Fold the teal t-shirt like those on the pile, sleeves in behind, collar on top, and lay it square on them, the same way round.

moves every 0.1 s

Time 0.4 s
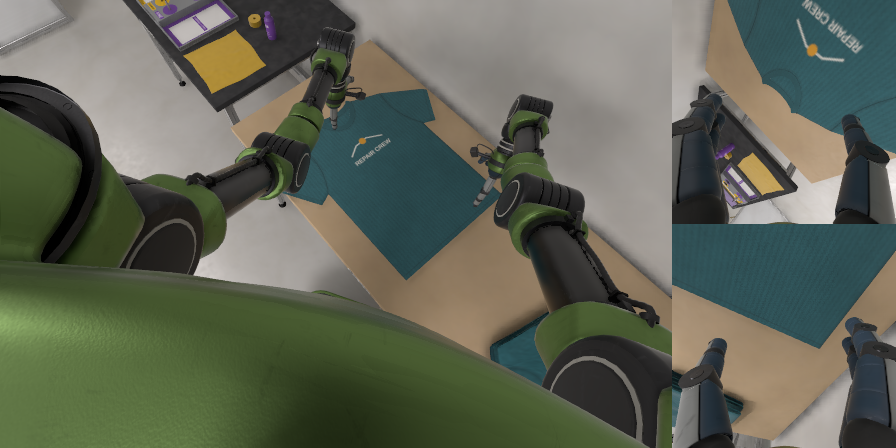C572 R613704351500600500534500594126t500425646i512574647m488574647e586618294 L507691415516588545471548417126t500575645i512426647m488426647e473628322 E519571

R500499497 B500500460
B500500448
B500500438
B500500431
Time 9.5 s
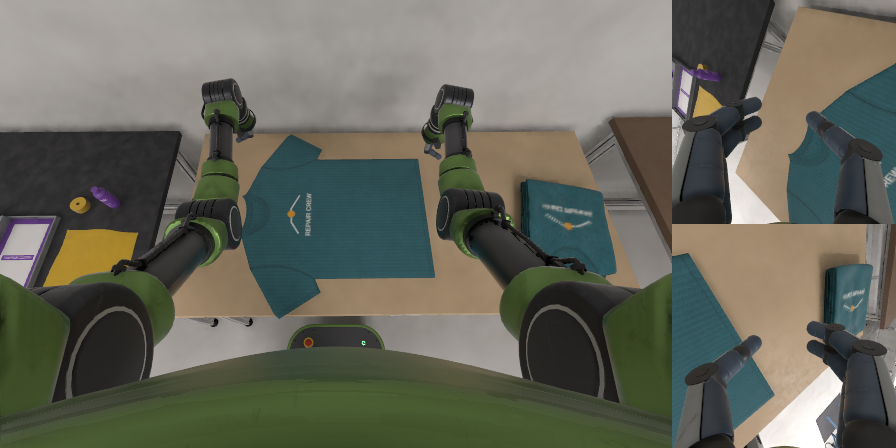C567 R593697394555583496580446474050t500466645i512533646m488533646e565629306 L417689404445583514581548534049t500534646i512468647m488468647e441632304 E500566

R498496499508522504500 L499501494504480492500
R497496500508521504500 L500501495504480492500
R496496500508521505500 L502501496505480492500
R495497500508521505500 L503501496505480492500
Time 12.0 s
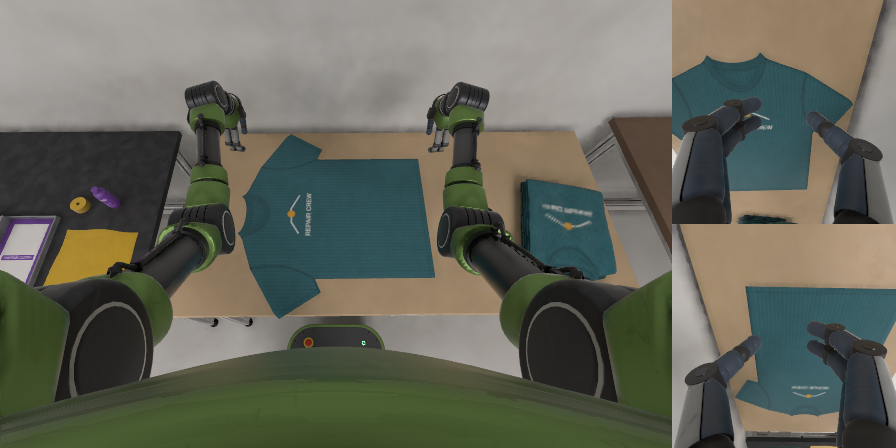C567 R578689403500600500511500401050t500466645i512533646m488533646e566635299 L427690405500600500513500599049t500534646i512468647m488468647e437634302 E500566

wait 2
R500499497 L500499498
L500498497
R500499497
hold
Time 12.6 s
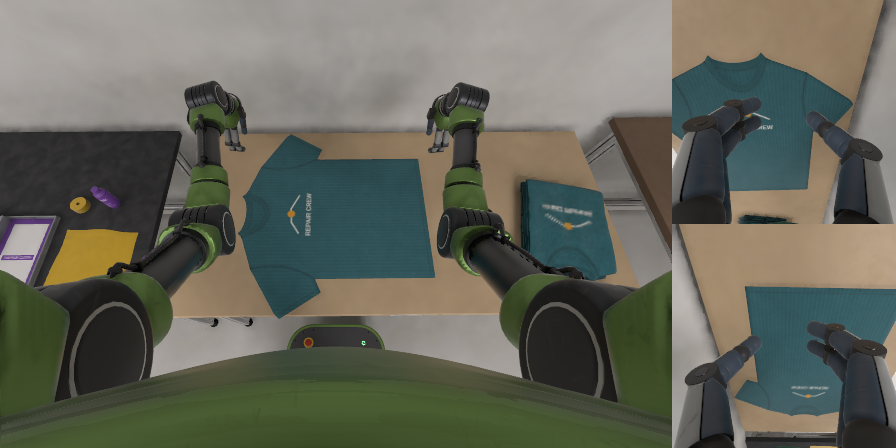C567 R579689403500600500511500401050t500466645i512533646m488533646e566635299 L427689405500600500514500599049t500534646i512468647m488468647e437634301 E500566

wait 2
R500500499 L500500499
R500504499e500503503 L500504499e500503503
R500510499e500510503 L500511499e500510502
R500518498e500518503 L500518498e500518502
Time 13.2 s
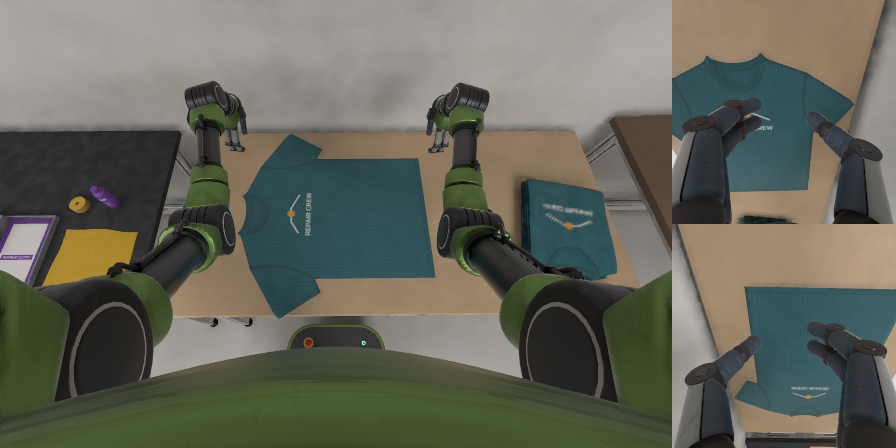C567 R579690403500600500511500401050t500466645i512533646m488533646e566635299 L427690405500600500514500599049t500534646i512468647m488468647e437634302 E500566

R500524499e500522503 L500524499e500522502
R500530499e500524503 L500530499e500524502
R500530499e500524503 L500531499e500524503
R500528499e500524503 L500528499e500524502
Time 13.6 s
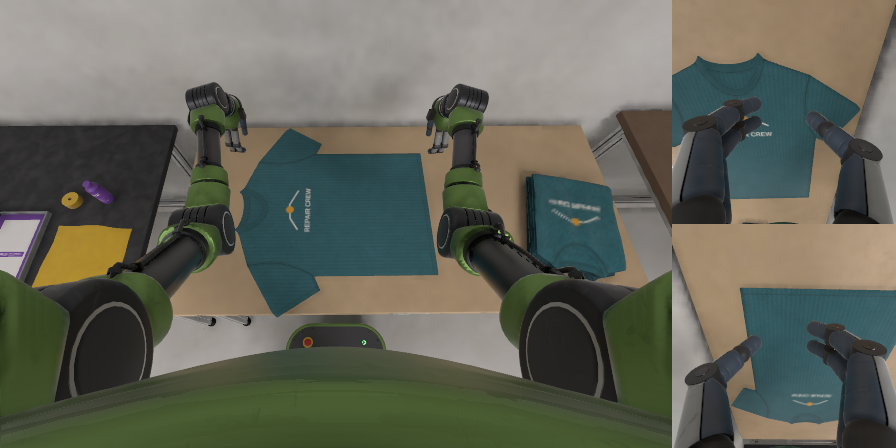C567 R579691403500600500511500401050t500466645i512533646m488533646e566635299 L427691405500600500514500599049t500534646i512468647m488468647e437634301 E500566

R500526498e500524502 L500526499e500524502
R500525498e500524502 L500524498e500524502
R500524498e500523503 L500525498e500524502
R500523499e500523503 L500523499e500523502
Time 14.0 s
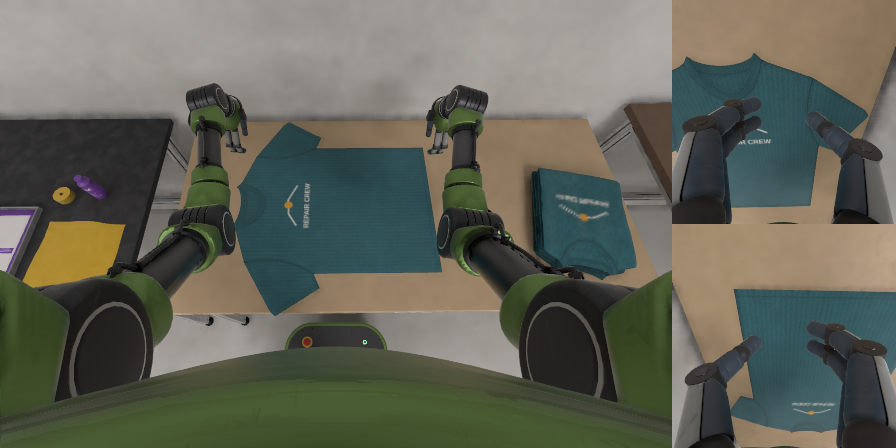C567 R579691403500600500511500401050t500466645i512533646m488533646e566635299 L427691405500600500514500599049t500534646i512468647m488468647e437634301 E500566

R500524499e500523503 L500524499e500523503
R500524499e500523503 L500524499e500523503
R500524499e500523503 L500525499e500523502
R500524499e500523503 L500524499e500524502
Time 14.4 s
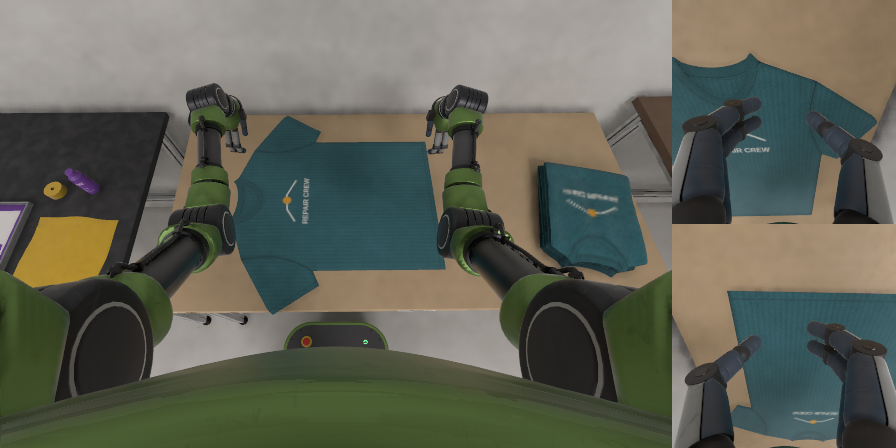C567 R579691403500600500511500401050t500466645i512533646m488533646e566635299 L427691405500600500514500599049t500534646i512468647m488468647e437634301 E500566

R500524499e500524503 L500524499e500524502
R500525499e500524503 L500525499e500524502
R500524499e500524503 L500524499e500524502
R500524499e500524503 L500524499e500524502
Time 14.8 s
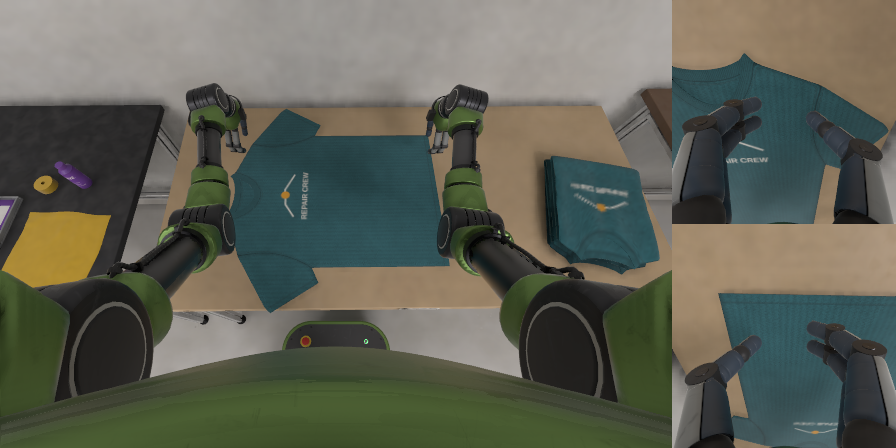C567 R579691403500600500511500401050t500466645i512533646m488533646e566635299 L427691405500600500514500599049t500534646i512468647m488468647e437634302 E500566

R500521499e500524503 L500521499e500524502
R500516499e500521503 L500516499e500522502
R500509499
L500503498
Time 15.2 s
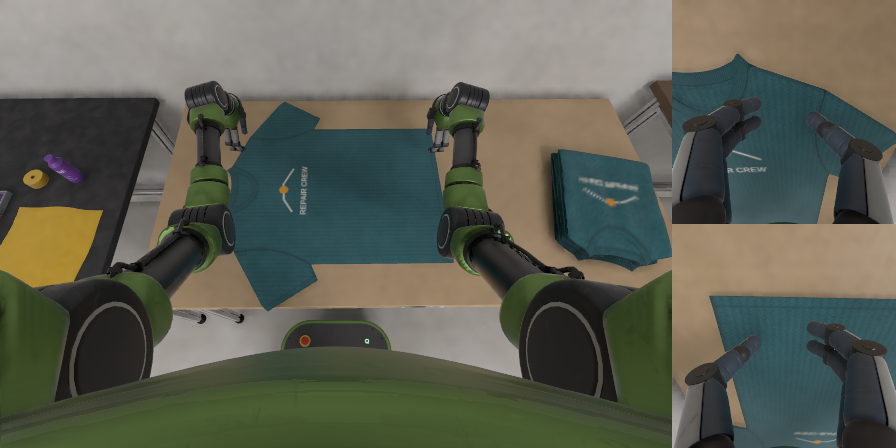C567 R579689403500600500511500401050t500466645i512533646m488533646e566635299 L427689405500600500514500599049t500534646i512468647m488468647e437634302 E500566

R500500498
hold
hold
hold
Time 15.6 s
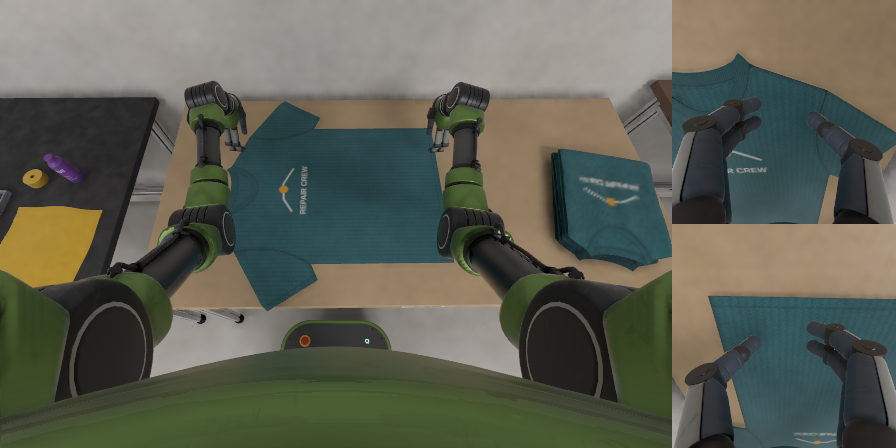C567 R579689403500600500511500401050t500466645i512533646m488533646e566635299 L427689405500600500514500599049t500534646i512468647m488468647e437634302 E500566

R500503499 L500502499
R499506499 L500506499
R499511499 L500511498
R499514499 L501514498
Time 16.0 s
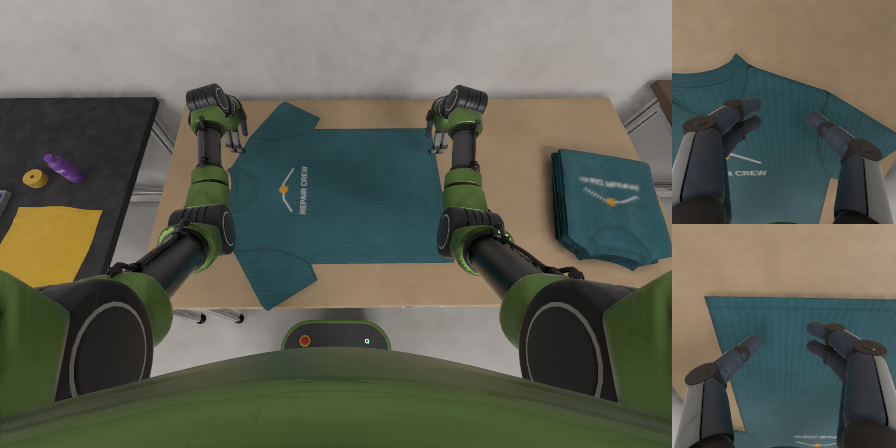C567 R578692403500600500511500401050t500466645i512533646m488533646e566635299 L427692405500600500514500599049t500534646i512468647m488468647e437634302 E500566

R500517499 L501517498
R500518499 L501518498
R500519499 L500519498
R499519499 L500519498
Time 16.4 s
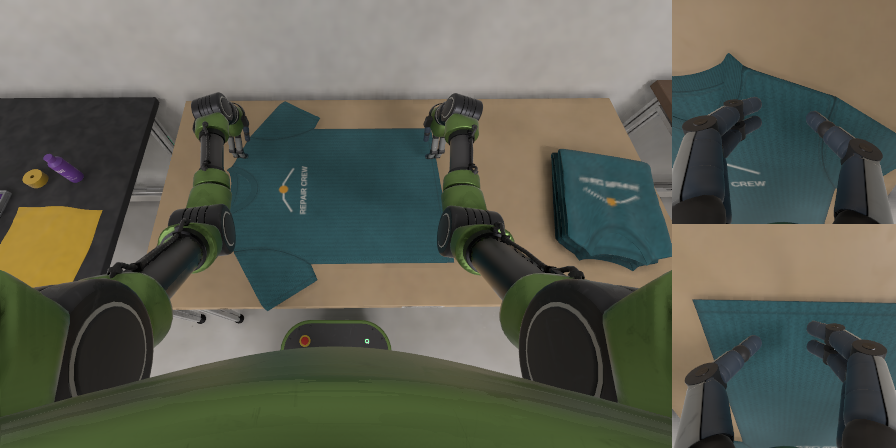C567 R578699403500600500511500401050t500466645i512533646m488533646e566635300 L427699405500600500514500599049t500534646i512468647m488468647e437634302 E500566

R499519499 L500518498
R499517499500501501500 L500517498
R499514499 L500514498
R500511498 L500510498
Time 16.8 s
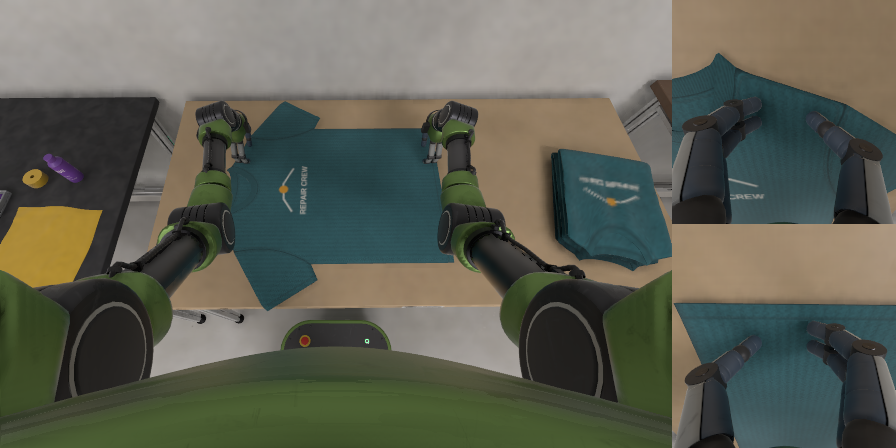C567 R578705403499600500510500401050t500466645i512533646m488533646e566634301 L427705404500600500514500599049t500534646i512468647m488468647e437634302 E500566

L500505498
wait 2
Li500499500m500499500
hold
Ri500500501m500500501
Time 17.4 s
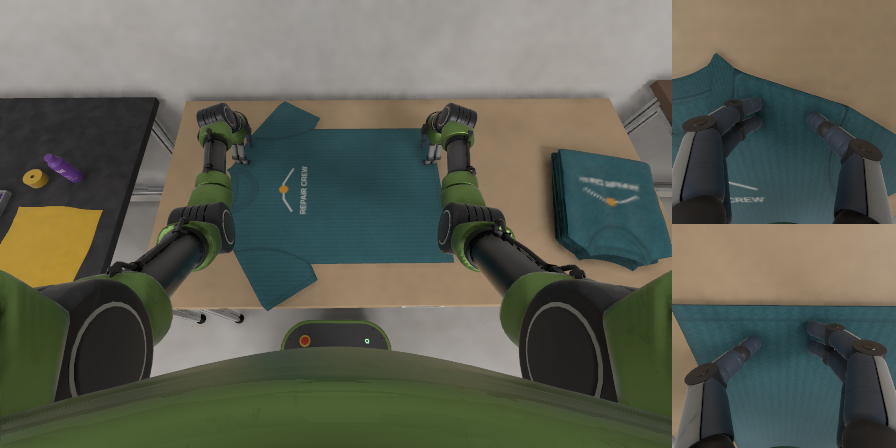C567 R578706403499600500510500401050t500466645i512533646m488533646e566634301 L427706404500600500514500599049t500534646i512468646m488468646e437634302 E500566

R500501499 L501501499
R500502499 L501502499
R500503499 L500503499t500501500m500498500
R500504499m500501500 L500504499
Ri500501500 Li500498501m500498501
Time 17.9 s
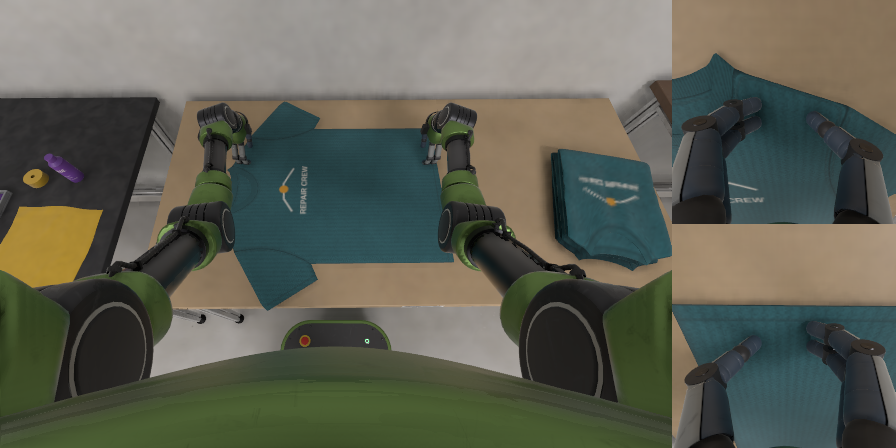C567 R578706404499600500510500401050t500466645i512533647m488533647e566633302 L427706405500600500514500599049t500534645i512468646m488468646e437633303 E500566

hold
R500504499
hold
hold
R500504499499499500500t500505500i500495500m500495500 Lt500495500i500505500m500504500
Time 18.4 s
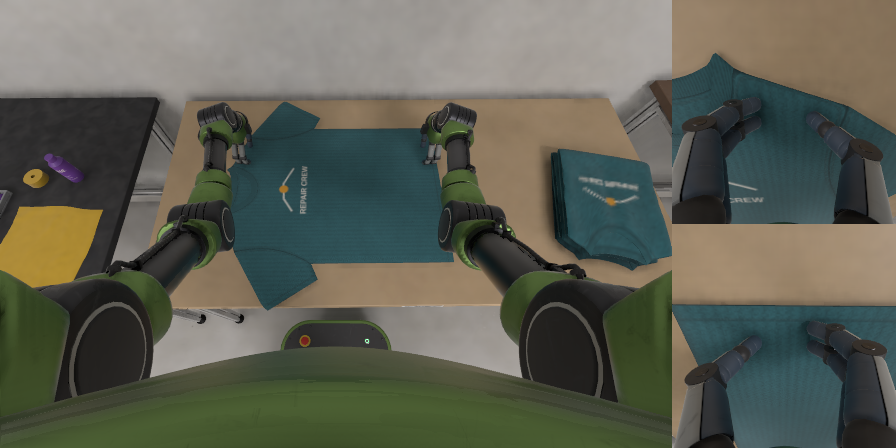C567 R578706404499600500510500401050t500466645i512533646m488533646e566633303 L427706405500600500514500599049t500534645i512467647m488467646e437633304 E500566

R500503499 L500503498m500505500
R500503499499500500500 Lt500495500i500505500
Rt500505500i500495500m500495500 Lt500495500i500505500m500505500
Ri500495500m500495500 Lt500495500i500505500m500505500
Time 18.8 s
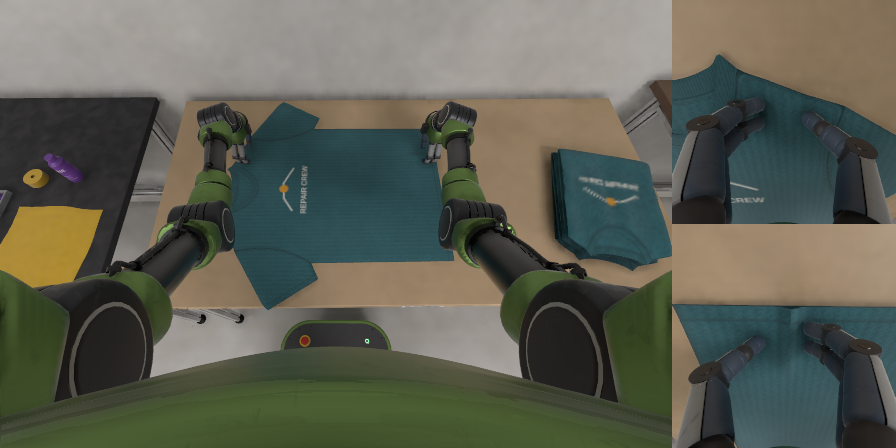C567 R578706404499600499510499401041t500471645i512528646m488528647e566632303 L427706405500600500514500599039t500528645i512471646m488471646e437633304 E500566

Rt500505500i500495500m500495500 Lt500495500i500505500
Rt500505500i500495500m500495500 Lt500495500i500505500m500504500
Ri500495500m500495500 Lt500495500i500505500m500504500
Rt500504500i500495500m500495500 Lt500495500m500504500
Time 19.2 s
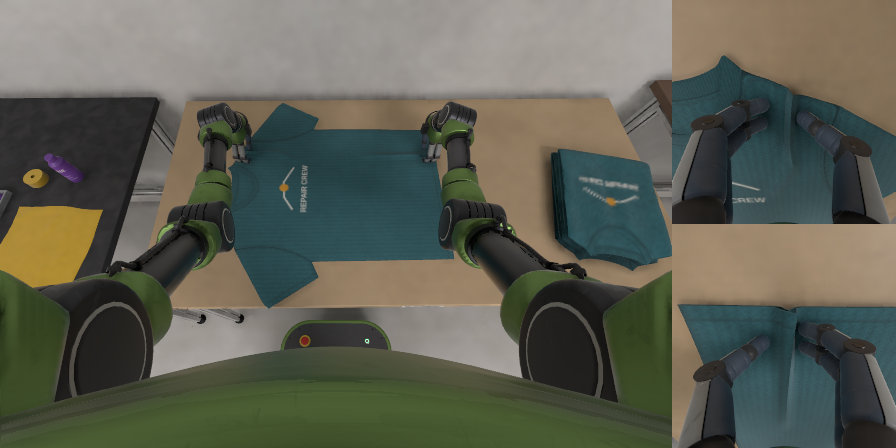C567 R578706404499600499510499401031t500475645i512523646m488523647e566632303 L427706405500600500514500599030t500522646i512476646m488475646e437633304 E500566

Rt500504500i500495500m500495500 Lt500495500i500504500m500504500
Rt500504500i500496500m500495500 Lt500495500i500504500m500504500
Rt500504500i500496500m500495500 Lt500495500i500504500m500504500
Rt500504500i500496500m500495500 Lt500495500i500504500m500504500
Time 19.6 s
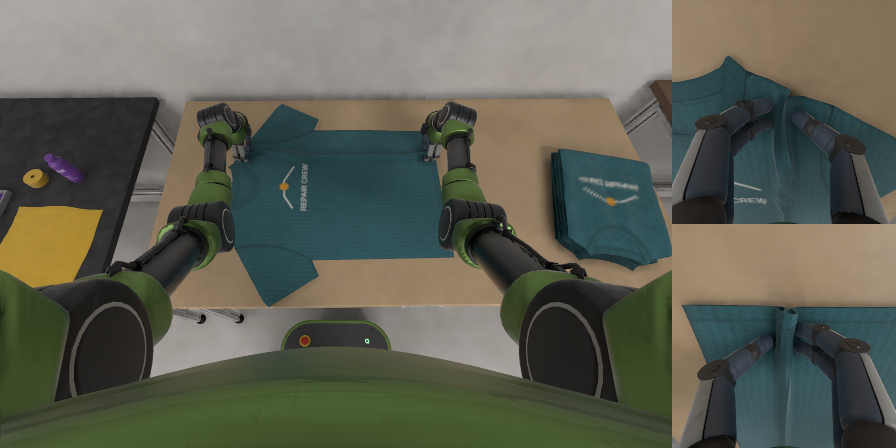C567 R578706404499600499510499401022t500479645i512519646m488518647e566632303 L427706405500600500514500599021t500517645i512479646m488479646e437633303 E500566

Rt500504500i500496500m500495500 Lt500495500i500504501m500504501
Rt500504500i500496500m500495500 Lt500495500i500504501m500504501
Rt500504500i500496500m500495500 Lt500495500i500504500m500504500
Rt500504500i500496500m500495500 Lt500495500i500505500m500505500
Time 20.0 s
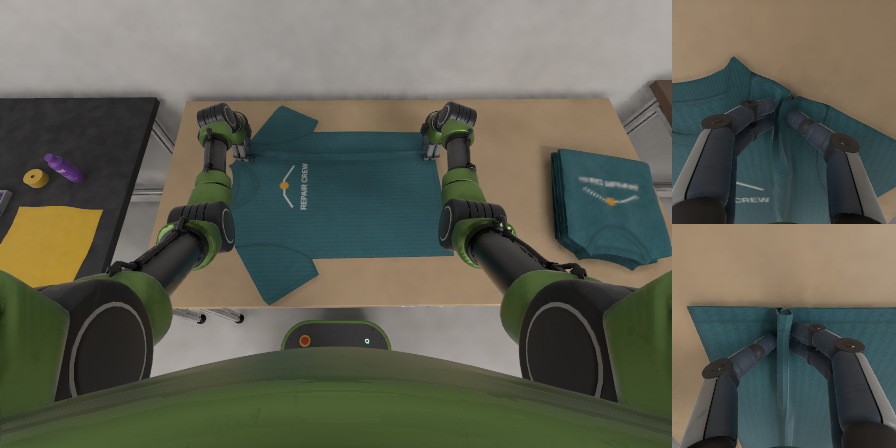C567 R578706404499600499510499401013t500484645i512514646m488513647e566632303 L427706405500600500514500599012t500512646i512483647m488482647e437633304 E500566

Rt500504500i500496500m500495500 Lt500494500i500505500m500505500
Rt500504500i500496500m500495500 Lt500494500i500505500m500505500
Rt500504500i500496500m500495500 Lt500494500i500505500m500506500
Rt500504500i500496500m500495500 Lt500493500i500506500m500506500
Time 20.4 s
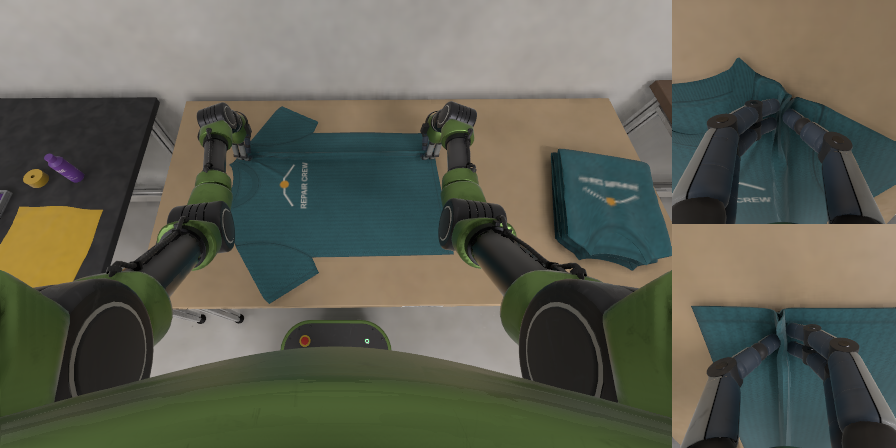C567 R578706404499600499510499401005t500488645i512510646m488509647e566632303 L427706405500600500514500599003t500507646i512487647m488486647e437633304 E500566

Rt500504501i500496501m500495500 Lt500498499i500506500m500506500
Rt500504500i500496500m500494499 Li500507500m500506500
Rt500501500i500495500m500494500 Li500503499m500507499
Rt500500499i500493499m500493499 Lt500491497i500505498m500505498
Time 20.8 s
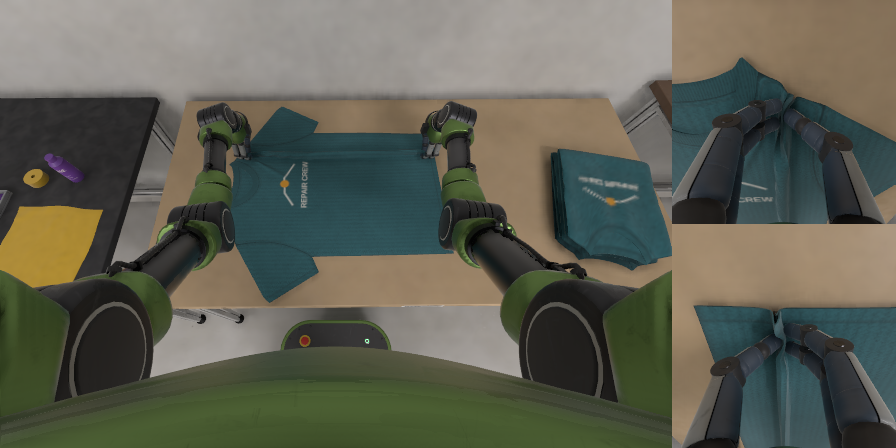C567 R578705404499600499510499401002t500489646i512508647m488506648e566632304 L427705405500600500514500599001t500508647i512490647m488489647e437633304 E500566

Rm500498499 Lt500482492i500511495m500511495
Ri500493499 Lt500475486i500518491m500517491
Rt500510496i500493496m500491496 Lt500474484i500520490m500518491
Rt500518492i500487493m500484493 Lt500475485
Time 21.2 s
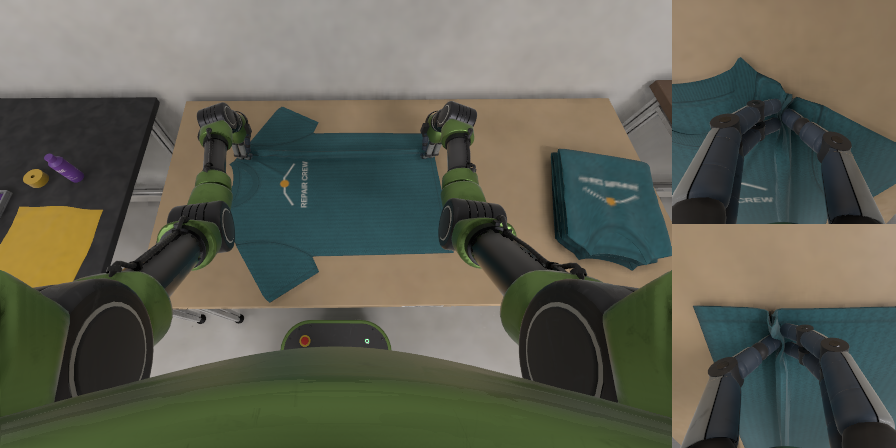C567 R578706404499600499510499401000t500488645i512505647m488505647e566632303 L427706405500600500514500599000t500506646i512489647m488490646e437633304 E500566

Rt500524487i500483490m500480490 Li500520491
hold
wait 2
R500499498 L500500499
R500495499501500500500 L500495499
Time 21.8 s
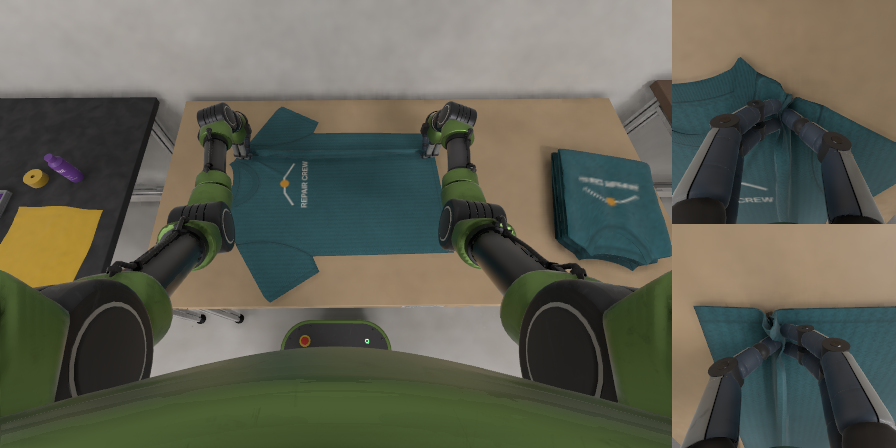C567 R578705404499600499510499401000t500490644i512504646m488504647e566632303 L427705405500600500514500599000t500506646i512489647m488490646e437633303 E500566

R500488500502500500500 L500488500501500500500
R501480501503500499500 L499480501503500500500
R501472502503500499500t500522489 L499473502504500500500
R501469502504500500500 L499469502504500500500
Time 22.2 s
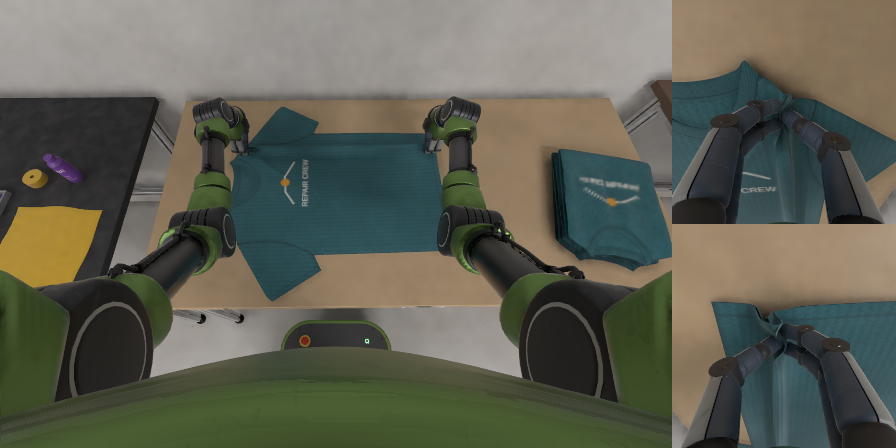C567 R578699404500600502510502401000t500490644i512504646m488504647e566634300 L427699405500600503514497599000t500506646i512489647m488491646e437635301 E500566

R501468503504500500500 L499467504504500500500
R501468503504500500500 L499468504504500500500
R501468504504500500500 L499468504503500500500
R501468504504500500500 L499468503503500500500
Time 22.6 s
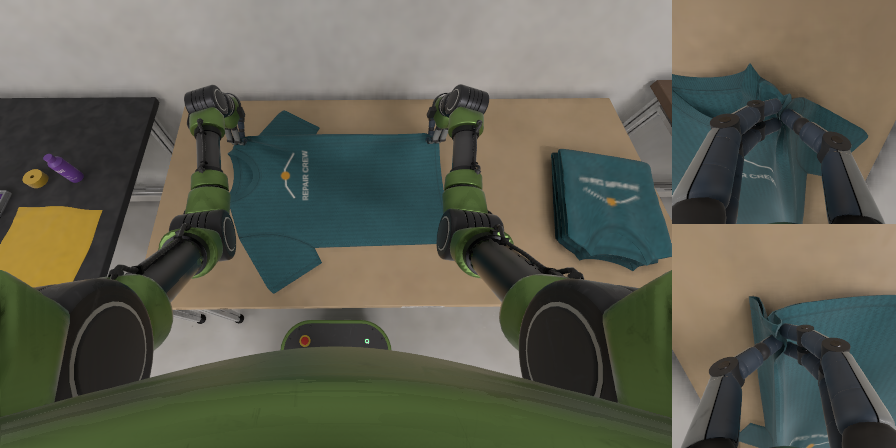C567 R579688406500600507510507401000t500490644i512504646m488504647e566636298 L427688407500600507514493599000t500506646i512489647m488491646e437636299 E500566

R502468503504500500500 L499468503504500500500
R502468503504500500500 L499468503504500500500
R501471502503500500500 L499471502504500499500
R501474502503500500500 L499473502
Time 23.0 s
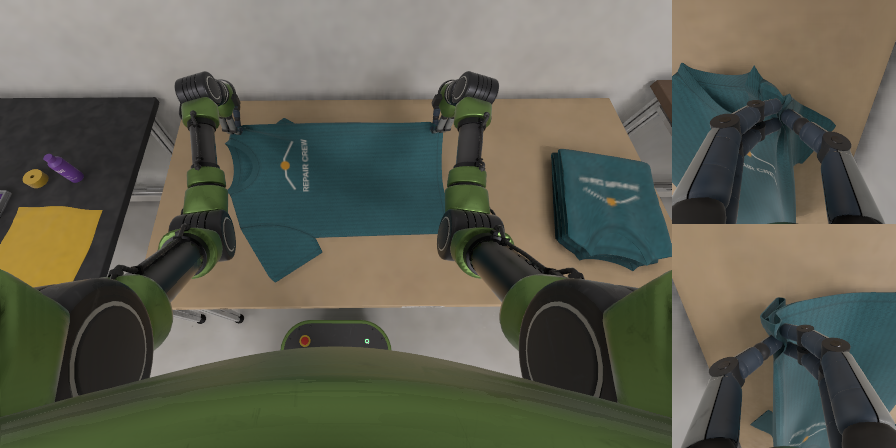C567 R579677407500599511510511401000t500490644i512504646m488504647e566636298 L427677409500599512514488598000t500506646i512489647m488491646e437636299 E500566

R501479502503500500500 L499479502502500500500
R501484502 L499484502
R500490500 L500491500501500500500
hold
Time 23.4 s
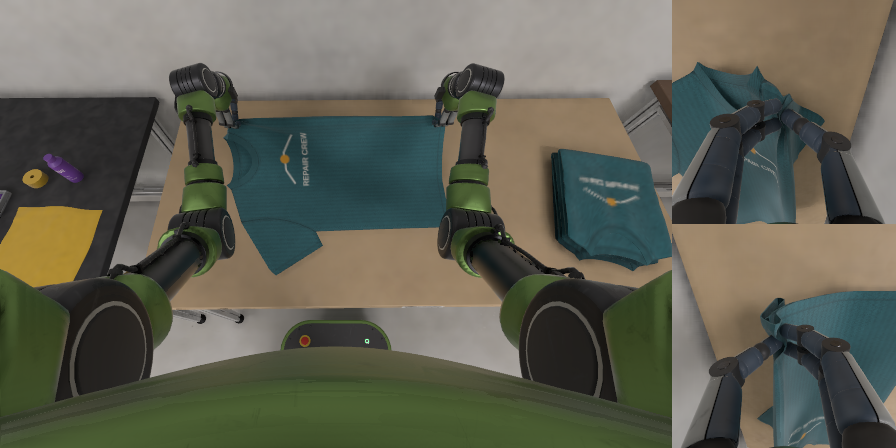C567 R579672408500599514510514401000t500490644i512504646m488504647e566635299 L427672409500599514514486598000t500506646i512489647m488491646e437635300 E500566

hold
hold
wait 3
R501495500501500500500 L500494500
R501490502 L500489501501500500500
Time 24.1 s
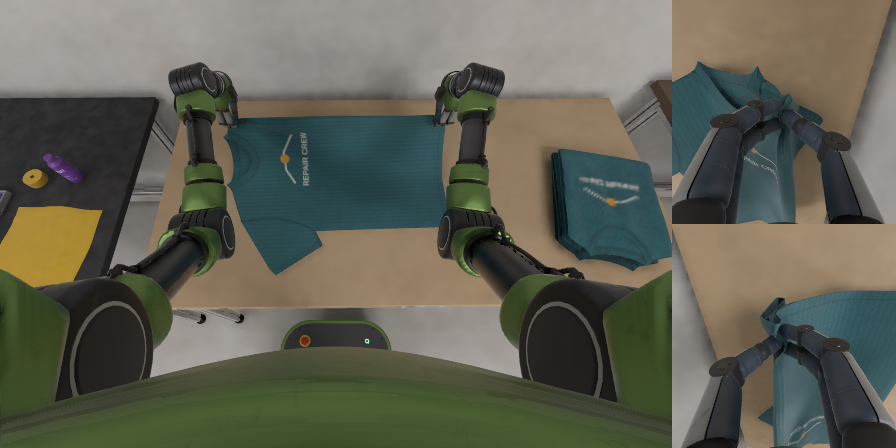C567 R579672408500599514510514402000t500490644i512504646m488504647e566635299 L427671409501599514514486598000t500506646i512489647m488491646e437635300 E500566

R501482503502500500500 L499482504502500500500
R501476505503500500500 L499477505503500500500
R500470507504500500500 L499470507504500500500
R500465508504500500500 L500464508504500500500
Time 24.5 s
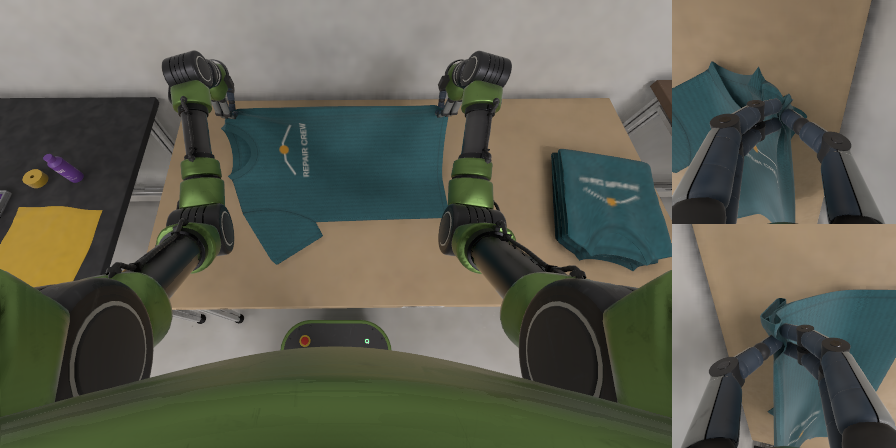C567 R579663410500598518511517402000t500490644i512504646m488504647e567634300 L427663412501598518514483598000t500506646i512489647m488491646e437634302 E500566

R500461509504500500500 L500460509505500500500
R501458510505500500500 L500458510505500500500
R501457511506500500500 L499457511506500500500
R501457511506500500500 L499458511506500500500
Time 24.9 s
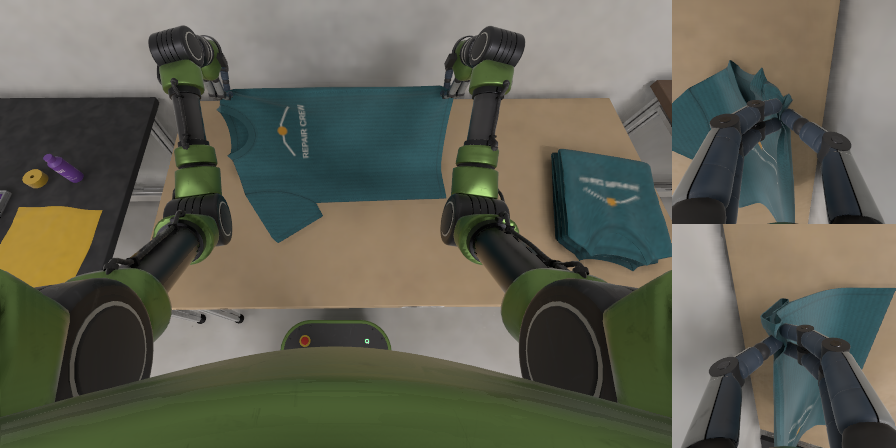C567 R579649415500597524511523403000t500490644i512504646m488504647e567631304 L427649416501597524514476596000t500506646i512489647m488491646e436631305 E500566

R501457511506500500500 L499457511506500500500
R501458511506500500500 L500458511506500500500
R501457512506500500500 L500457512506500500500
R501458512506500500500 L500458511506500500500
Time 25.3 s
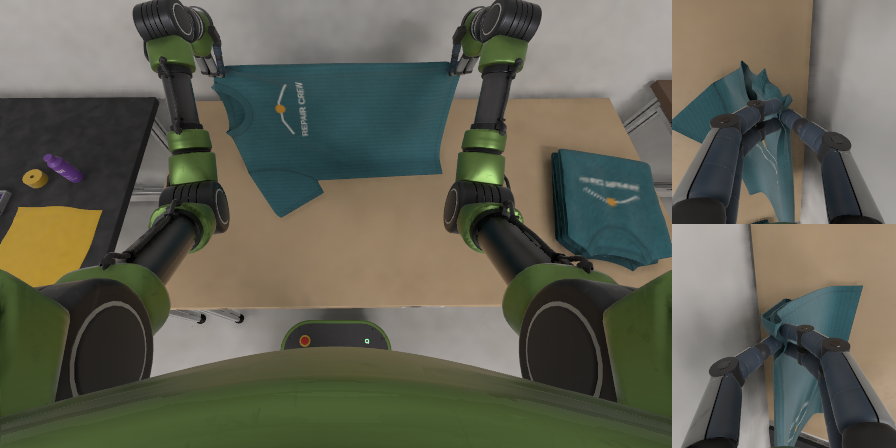C567 R580634419500595530511530405000t500490644i512504646m488504647e568627309 L427634421501595530514470594000t500506646i512489647m488491646e436627310 E500566

R501458512507500500500 L500457512507500500500
R500458512507500500500 L500458512507500500500
R500458512507500500500 L500458512507500500500
R500457512507500500500 L499458512507500500500
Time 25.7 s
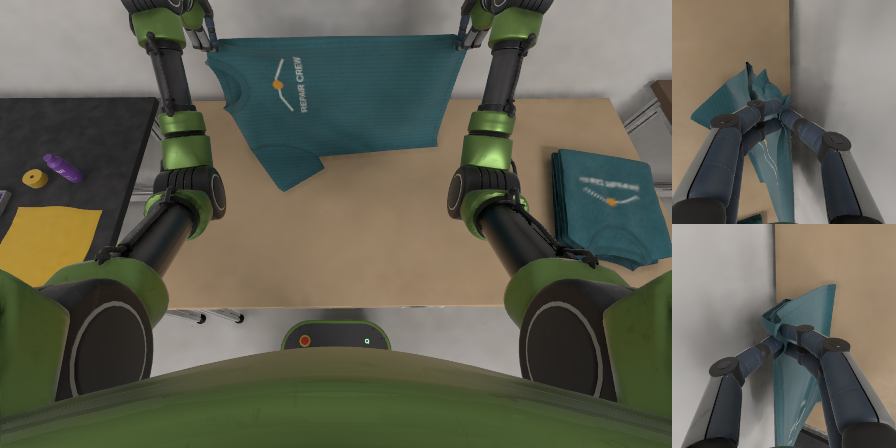C567 R580620424500593538511537408000t500490644i512504646m488504647e569621313 L427620425501593538514462592000t500506646i512489647m488491646e435622314 E500566

R500458512508500500500 L499458512508500500500
R501458513508500500500 L499458513508500500500
R501458513508500500500 L500458513508500500500
R501458513508500500500 L500458514508500500500
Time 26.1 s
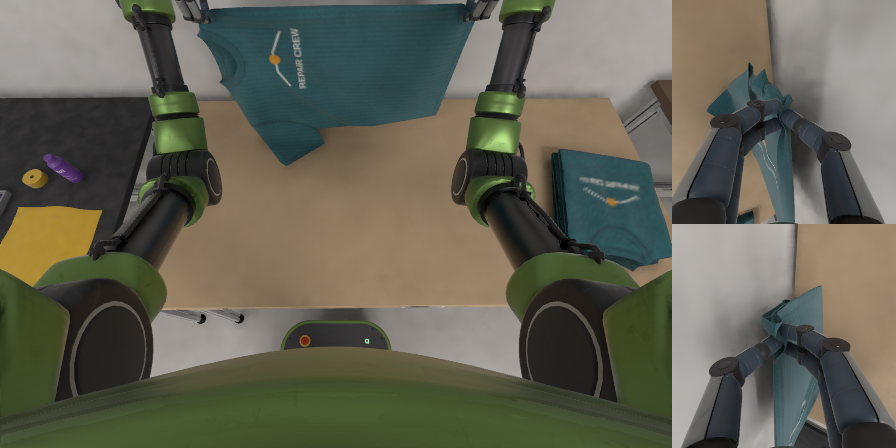C567 R580606429500589546511546412000t500490644i512504646m488504647e570615318 L427606431501589546514454588000t500506646i512489647m488491646e434616319 E500566

R500458514509500500500 L500458514509500500500
R500459514509500500500 L500459514509500500500
R500459514509500500500 L500459513509499500500
R501459514510500500500 L500459514509499500500
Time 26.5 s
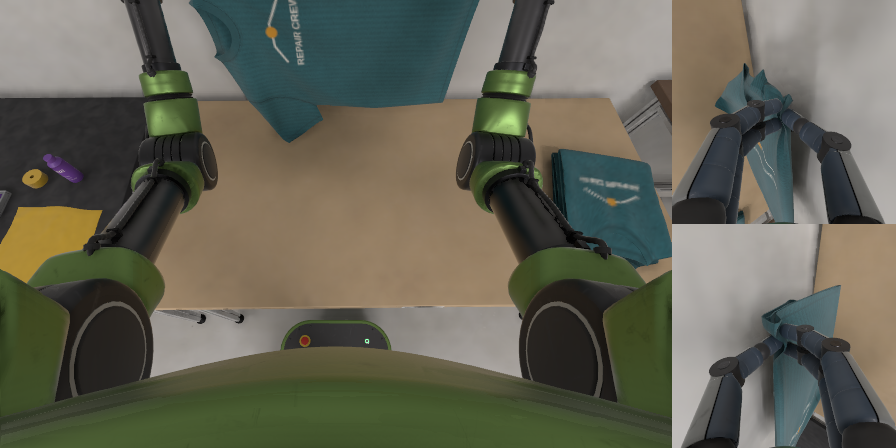C567 R580592435500584555511555417000t500490644i512504646m488504646e570609322 L427591436501583555513445583000t500506646i512489647m488491646e434609323 E500566

R501460514509501500500 L500460513509500500500
R501462513509501500500 L500461513509500500500
R500466512508500500500 L499466512508500500500
R500471510507500499500 L499471510507500500500
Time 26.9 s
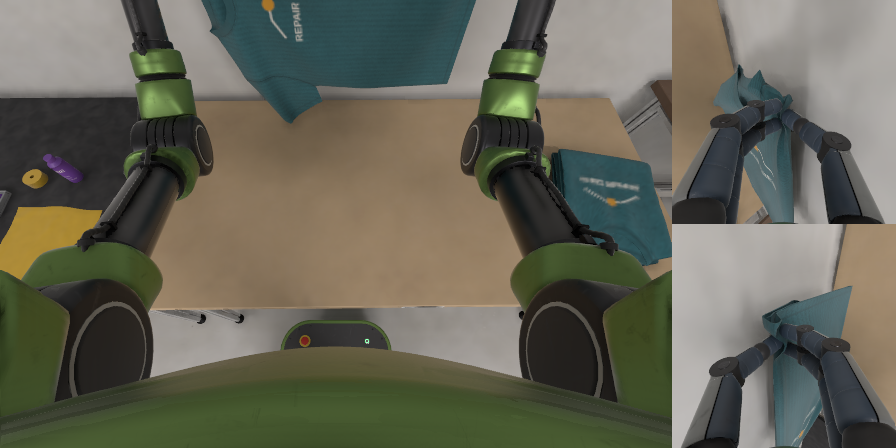C567 R580579440500578563511562423000t500490644i512504646m488504646e571603325 L427579441501578563513438577000t500506646i512489647m488491646e434603327 E500566

R500477507506500499500 L499478507506500500500
R500483504505500500500 L499483505505500500500
R500490502 L500490502
L500494500
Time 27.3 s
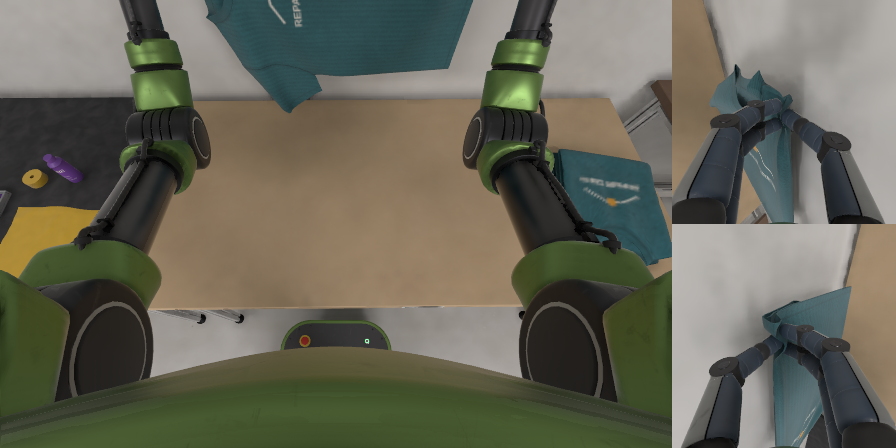C567 R580574442501574567511566426000t500490644i512504646m488504646e571600327 L427574444501575567513434574000t500506646i512489647m488491646e433600328 E500566

hold
hold
hold
hold
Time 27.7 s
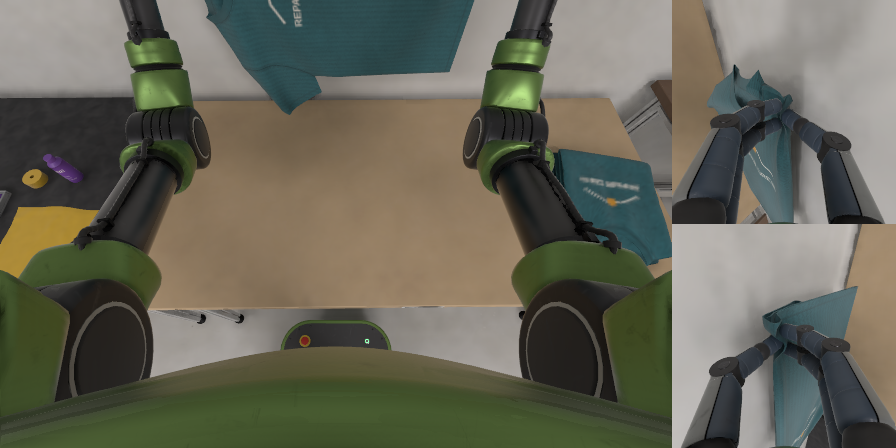C567 R580574442500574567511566426000t500490644i512504646m488504646e571600327 L427573444501574567513434574000t500506646i512489647m488491646e433600328 E500566

hold
hold
hold
hold
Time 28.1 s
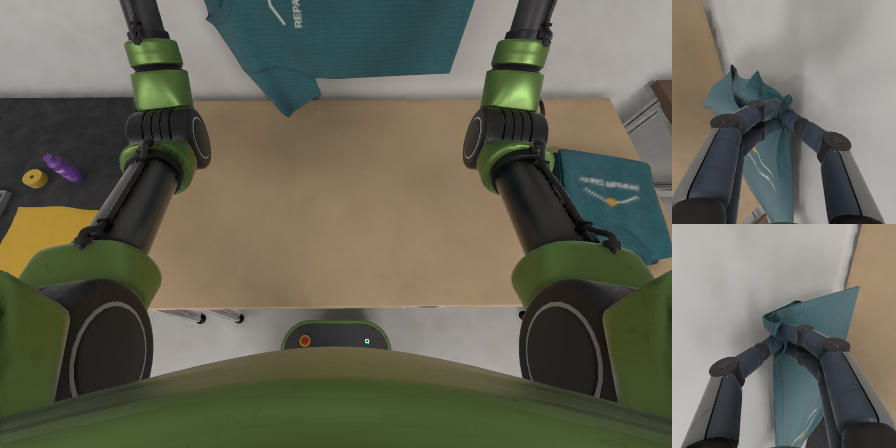C567 R580574442500574567511566426000t500490644i512504646m488504646e571600327 L427573444501574567513434574000t500506646i512489647m488491646e433600328 E500566

hold
hold
hold
hold
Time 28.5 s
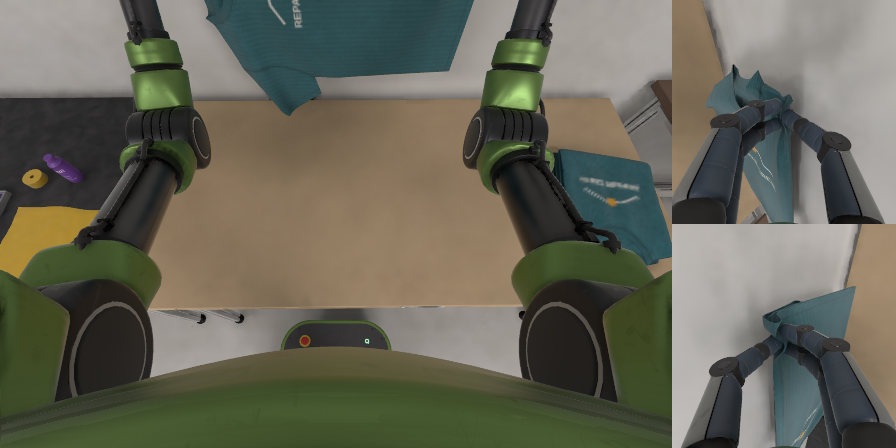C567 R580574442500574567511566426000t500490644i512504646m488504646e571600327 L427574444501574567513434574000t500506646i512489647m488491646e433600328 E500566

hold
hold
hold
hold
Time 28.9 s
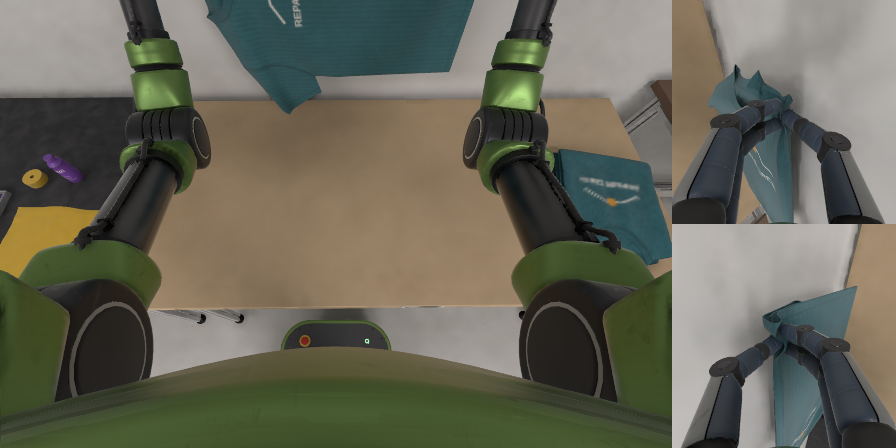C567 R580574442500574567511566426000t500490644i512504646m488504646e571600327 L427574444501574567513434574000t500506646i512489647m488491646e433600328 E500566

hold
hold
R501500495 L500501496
R501503492 L500503493
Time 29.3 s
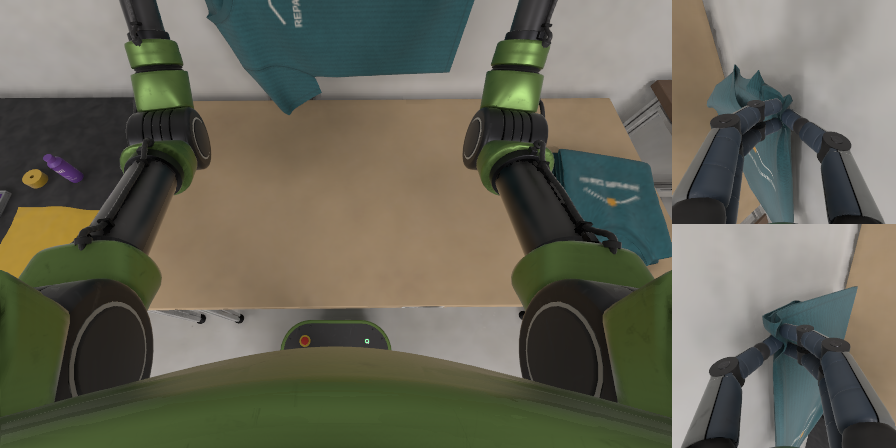C567 R580574442501574567511566426000t500490644i512504646m488504646e571600327 L427574443501574567513434574000t500506646i512489647m488491646e433600328 E500566

R500506489499500500500 L499506489
R500507487 L499507486499500500500
R500509484 L499509483
R500511481499500500500 L500511481498500500500
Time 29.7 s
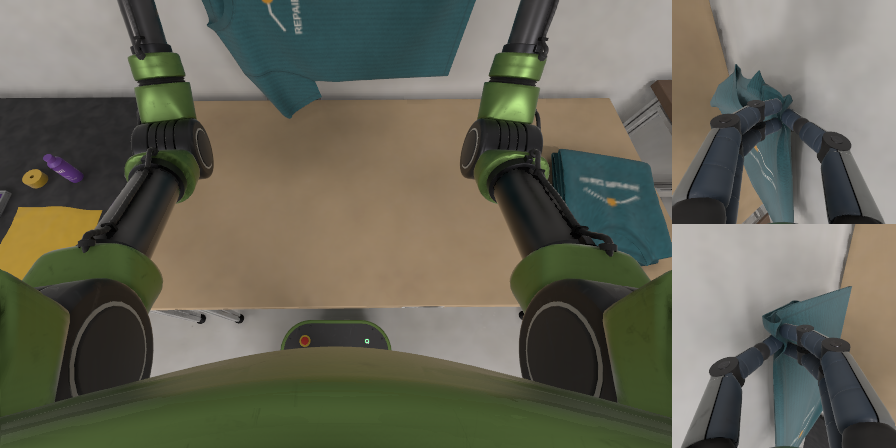C567 R580577438500575566511566425000t500490644i512504646m488504646e571604325 L427577439501575566513434574000t500506646i512489647m488491646e433604326 E500566

R500514478498500500500 L500514479
R500516476 L500517476498500500500
R501519474498500500500 L500519474498500500500
R500521472497500500500 L500521472497500500500
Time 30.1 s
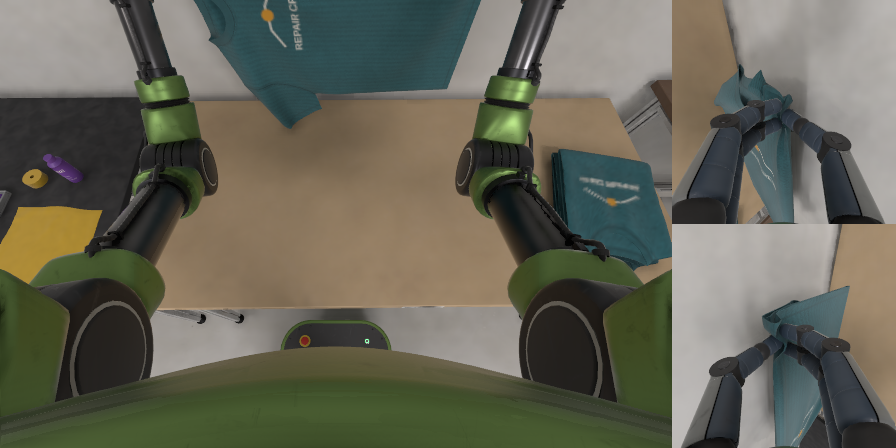C567 R580583430500576565511564424000t500490644i512504646m488504646e571612320 L427583431501576564513436576000t500506646i512489647m488491646e433612322 E500566

R500523470497500500500 L500523470497500500500
R500525469497500500500 L499525468497500500500
R501526468496500499500 L499526468496500500500
R500527468496500499500 L499527468496500500500
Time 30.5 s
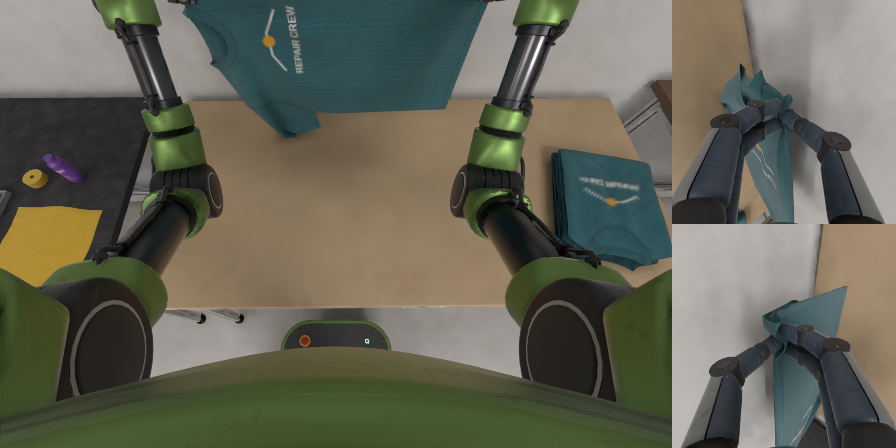C567 R580592419501579561511561422000t500490644i512504646m488504646e570621314 L426592421501579561513439578000t500506646i512489647m488491646e434621315 E500566

R500527468496500499500 L500527469496500501500
R500528469496500499500 L500528469496500502500
R500528470496500498500 L500528470496500502500
R500528470496500498500 L500528470496500502500
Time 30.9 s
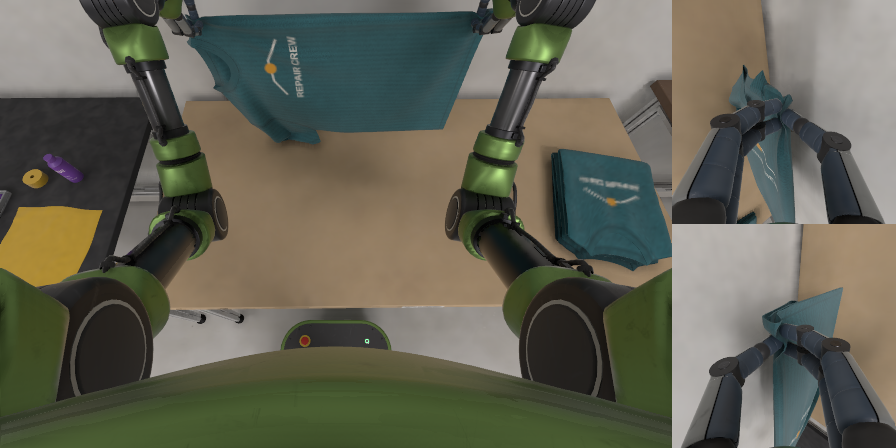C567 R580602409502581558512557419000t500490644i512504646m488504646e569629306 L426602410499581558515443581000t500506646i512489647m488491646e434629307 E500566

R500528470495500497500 L499528470495500502500
R500528470495500497500 L499528470495500503500
R500529470495500497500 L500529470495500503500
R500529470496500497500 L500529470496500503500
